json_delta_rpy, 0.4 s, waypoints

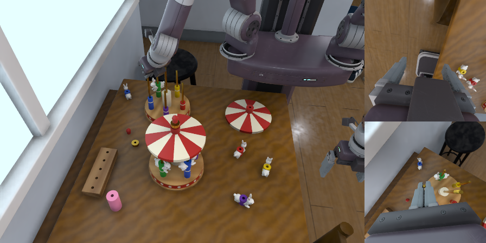R 193 -502 212, -41 -41 -81, -71 71 0, 7. L 467 144 126, 0 0 -100, 0 -100 0, 94. Base. Camera 982 -248 829, -67 -11 -73, -16 99 0

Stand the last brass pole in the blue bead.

{"right": {"position": {"x": 0.0, "y": 0.0, "z": -10.0}, "rotation": {"roll": 0.5, "pitch": -0.5, "yaw": 0.5}, "grip": 0.00}, "left": {"position": {"x": -0.3, "y": -0.4, "z": 0.3}}, "base": {"forward": 0.0, "left": 0.1, "turn_left": 0.0}}
